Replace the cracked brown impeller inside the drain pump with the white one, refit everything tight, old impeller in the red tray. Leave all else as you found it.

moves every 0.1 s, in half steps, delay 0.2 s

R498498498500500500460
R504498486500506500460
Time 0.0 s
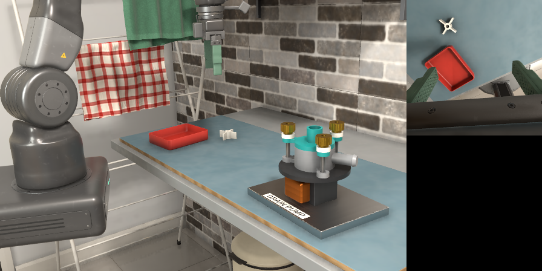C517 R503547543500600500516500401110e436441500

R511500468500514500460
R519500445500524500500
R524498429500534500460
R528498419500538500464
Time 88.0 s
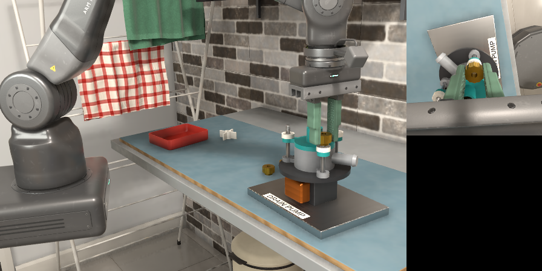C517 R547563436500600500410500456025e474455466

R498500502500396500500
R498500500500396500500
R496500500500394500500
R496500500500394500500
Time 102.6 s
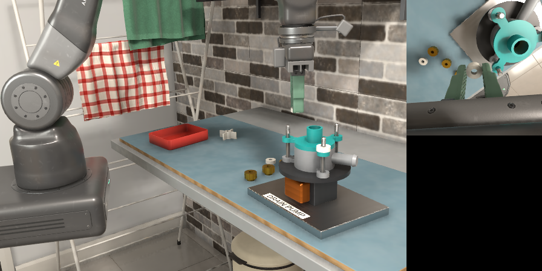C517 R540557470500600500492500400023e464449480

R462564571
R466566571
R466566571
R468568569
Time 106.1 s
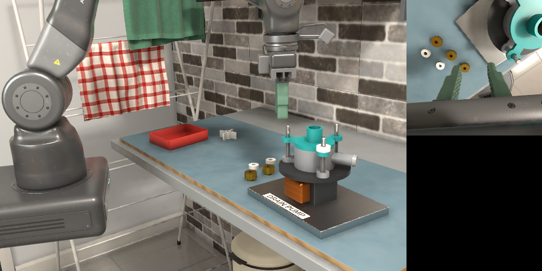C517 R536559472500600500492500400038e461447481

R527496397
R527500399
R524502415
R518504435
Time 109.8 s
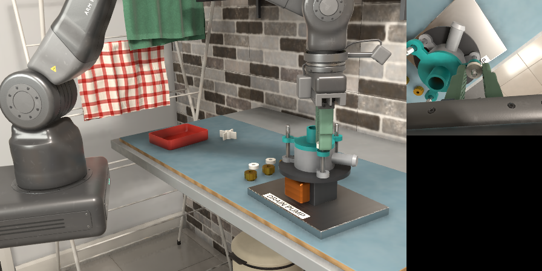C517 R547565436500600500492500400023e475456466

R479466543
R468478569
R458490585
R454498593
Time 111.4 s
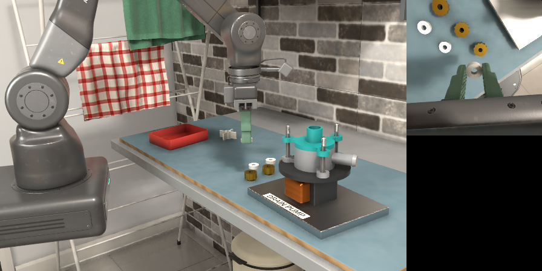C517 R517579489500600499492499400023e460448490

R492564508
R498546500
R498526498502500498515
R498510498
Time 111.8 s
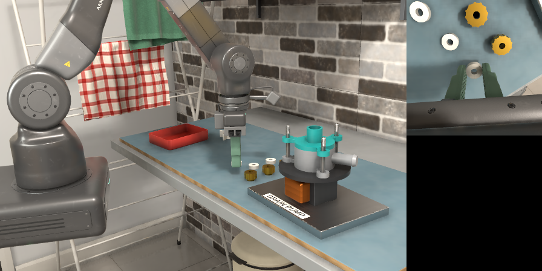C517 R513595495499600500492500400023e470454497

R498502498500500500500
hold
hold
hold
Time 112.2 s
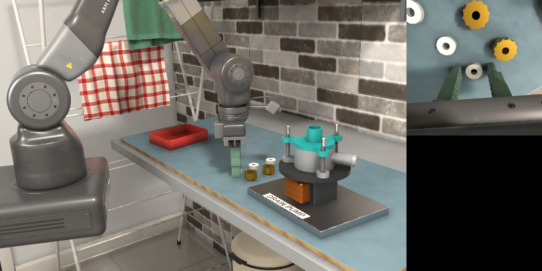C517 R513599495500600500492500400038e473457498

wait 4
R500480498
R500456498
R504432490
R512416482500500500506
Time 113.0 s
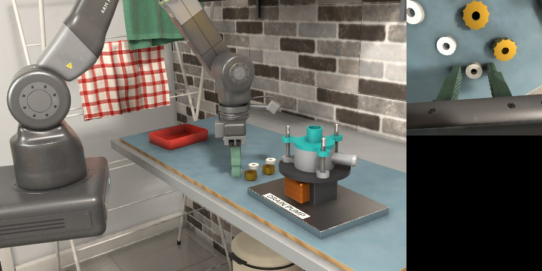C517 R513598495500600500492500400038e472456497

R527416463
R539424447
R544428437
R544428437
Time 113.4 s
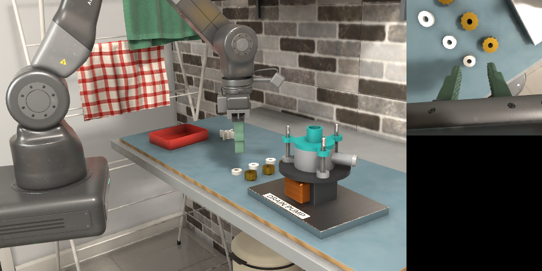C517 R516582491500600500492500400043e461448491

R544430437
R546432437
R552444433
R556456426
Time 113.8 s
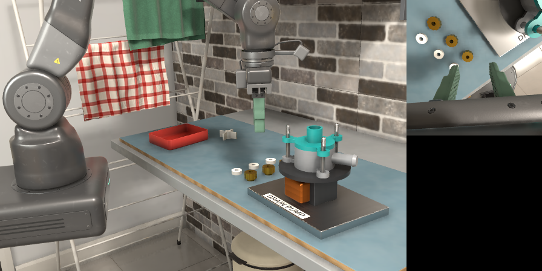C517 R526566477500600501492500400044e457445483

R558474420
R558488420
R550498431
R541500445
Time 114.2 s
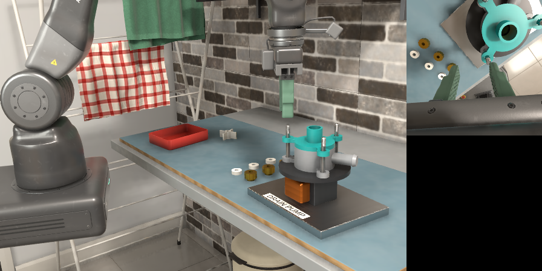C517 R538557462500600501492500400044e462447477

R521504469
R508508490
R498506500
hold
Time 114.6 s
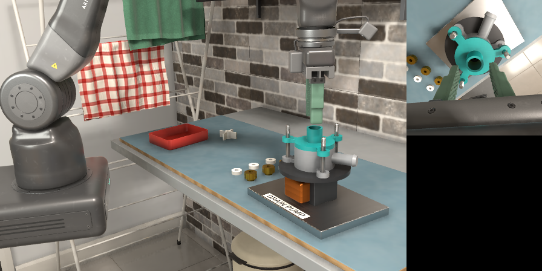C517 R547557450499600501492500400044e470452472

hold
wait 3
R498498502
hold
hold
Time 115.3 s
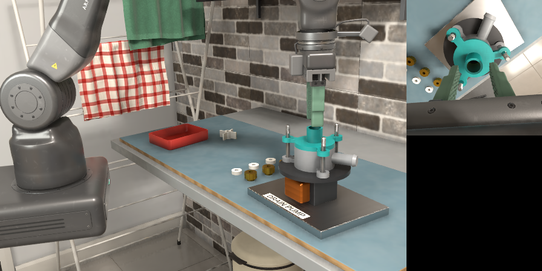C517 R547558450500600500492500400044e470452472

hold
R498516502
R498530502
R498538500
R498532500
R496520500
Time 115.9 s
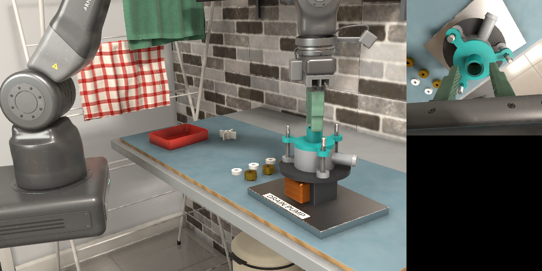C517 R547561450500600500492500400044e472453472

hold
hold
R498498500500500500460
R500498500500500500460
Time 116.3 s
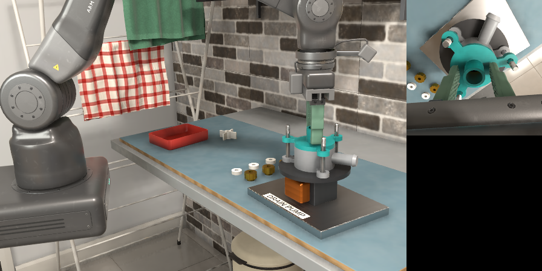C517 R547566450500600500492500400044e474454472

R500498502500500500460
R498498502
R496498500500500498471
R498498500
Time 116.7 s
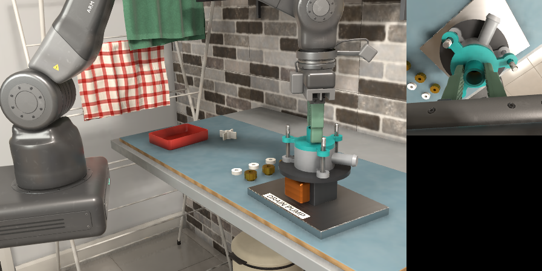C517 R547566450500600500492500400028e474455472

hold
hold
hold
hold
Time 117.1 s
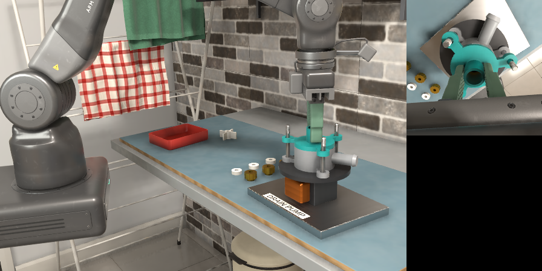C517 R547566450500600500492500400028e474454472

hold
R498486500
R498470500
R496456500
R494450504
R485452524
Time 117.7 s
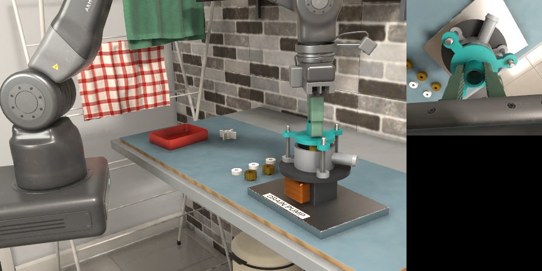C517 R547562450500600500492500400028e472453472

R471464547
R456478571
R446492587
R441500596
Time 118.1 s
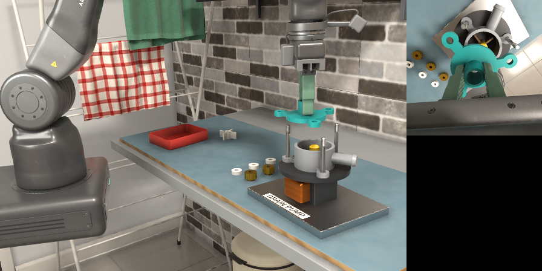C517 R543554456501600500492500400028e465449474

R441506596
R442518592
R444532588
R446546583
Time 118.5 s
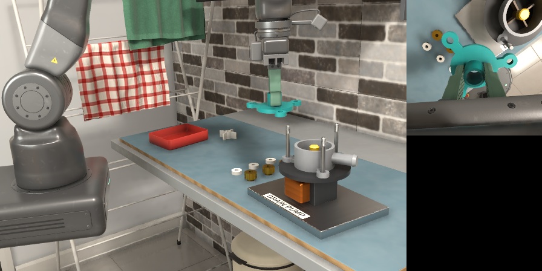C517 R531554476501600500492500400028e455444481

R450554581
R452558579
R450558577
R450558577
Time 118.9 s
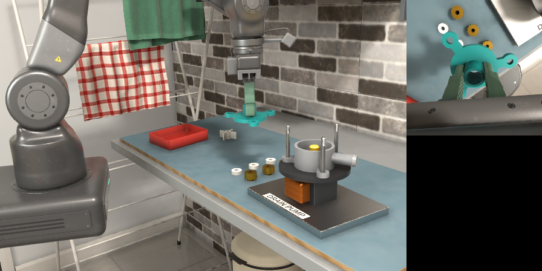C517 R520565494500600500492500400028e451443488

R452560577
R454564571
R460570563
R475574539
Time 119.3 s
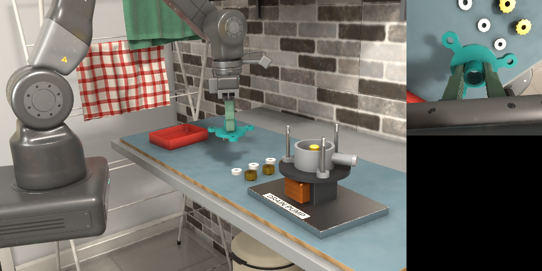C517 R510578511501600500492500400028e453446498

R488572516
R498552502
R498530498500500500516
R498512498
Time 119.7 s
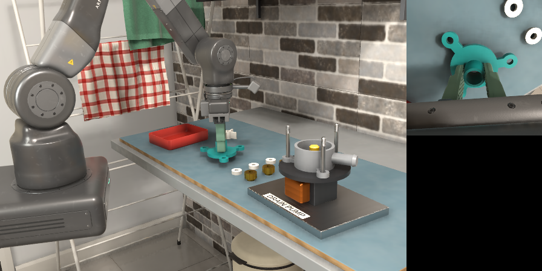C517 R505594518500600500492500400028e461452508

hold
hold
hold
hold
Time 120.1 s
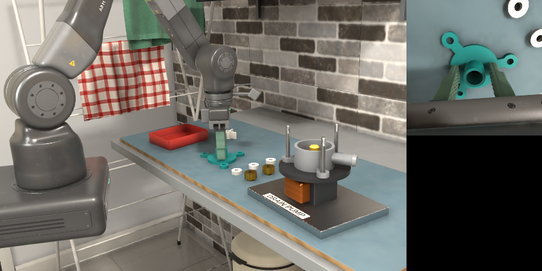C517 R505596518500600500492500400044e464455511

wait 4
R500498496
hold
hold
hold
R498480498
R502458494
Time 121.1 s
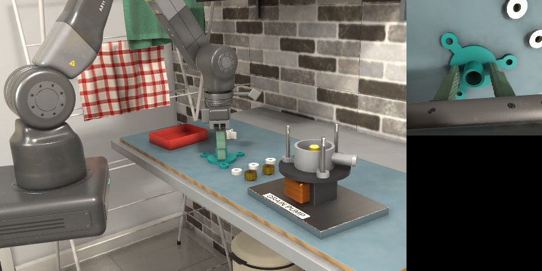C517 R505596518500600500492500400044e464455510

R511438478
R525430457500500500486
R536434437
R544444425
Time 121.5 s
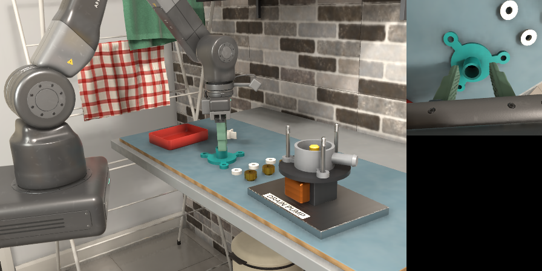C517 R507589516500600500492500400044e459451506

R548450419
R548450417
R546450419
R548450419
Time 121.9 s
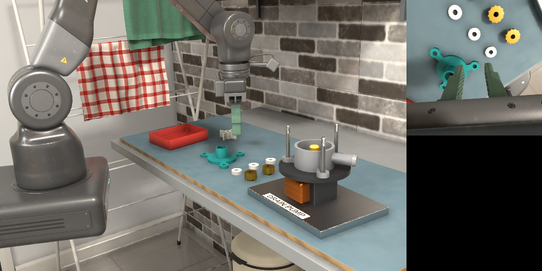C517 R516576501500600500492500400030e456446494

R548450419
R548450419
R548454417
R550462415
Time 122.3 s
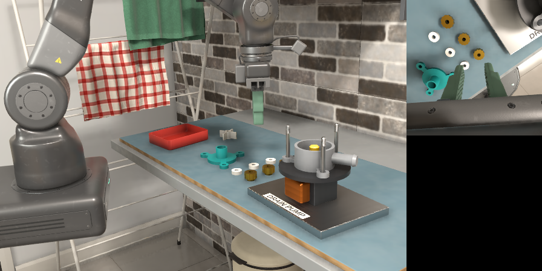C517 R526565484500600500492500400030e457445486

R552474413
R552486413
R550498415
R544508423
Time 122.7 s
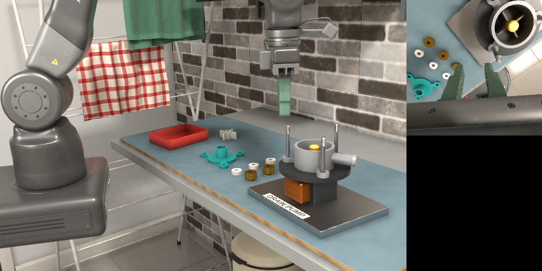C517 R537557466500600500492500400030e461447478

R529528451
R511544480
R500538496
R498522500
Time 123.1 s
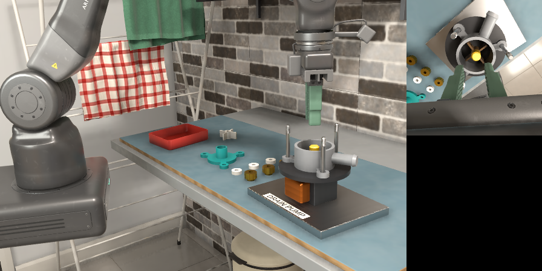C517 R546560450500600500492500400030e470452472

R498510502
hold
hold
hold
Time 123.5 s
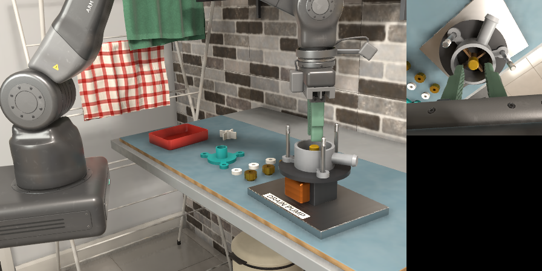C517 R547566449500600500492500400030e474454472

hold
hold
R496498502
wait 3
R498512502
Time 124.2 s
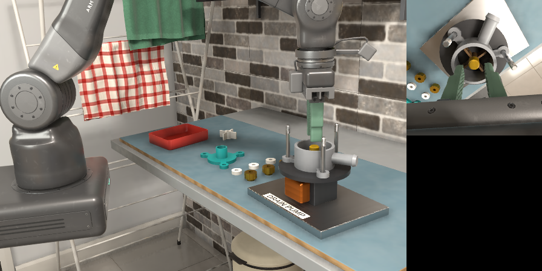C517 R547566450500600500492500400030e473454472

R498526502
R500534500
R500530500
R498518500
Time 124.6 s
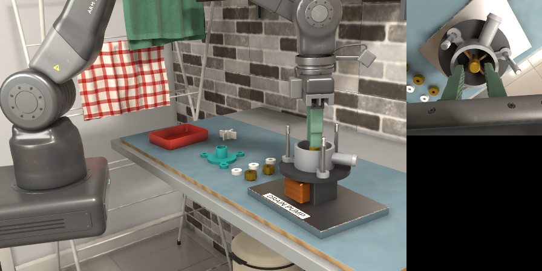C517 R547569450500600500492500400030e475455472

hold
hold
R498498500500500500470
hold
hold
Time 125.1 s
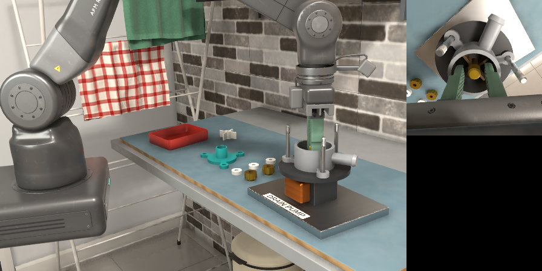C517 R547573450500600500492500400030e477457472

hold
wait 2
R498490502
R498480502
R498470500
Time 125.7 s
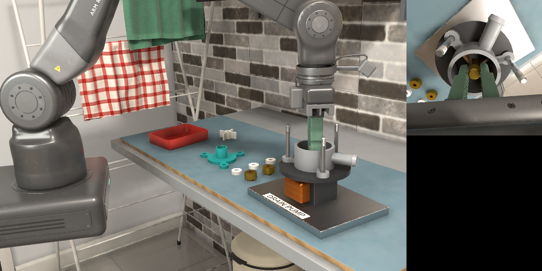C517 R547573450500600500492500400017e477457472

R496464500
R498486502
R500496502
hold
